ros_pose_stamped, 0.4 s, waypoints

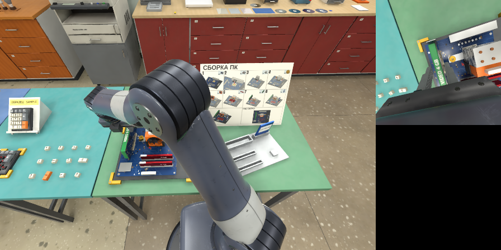R 436 410 124, 25 0 -97, 2 -100 0, 32. Base. Head 0 52. Camera 16 155 688, 62 0 -79, 0 -100 0
pose: {position: {x: 0.4360, y: 0.4102, z: 0.1238}, orientation: {x: -0.992, y: -0.012, z: -0.129, w: 0.001}}
gripper: {position: 0.0317}
base: {forward: 0.0000, left: 0.0000, turn_left: 0.000}
head: {pan: -0.002, tilt: 0.907}

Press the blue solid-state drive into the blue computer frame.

pose: {position: {x: 0.4403, y: 0.3552, z: 0.1656}, orientation: {x: -0.988, y: 0.044, z: -0.147, w: 0.018}}
gripper: {position: 0.0231}
base: {forward: -0.0002, left: 0.0000, turn_left: 0.000}
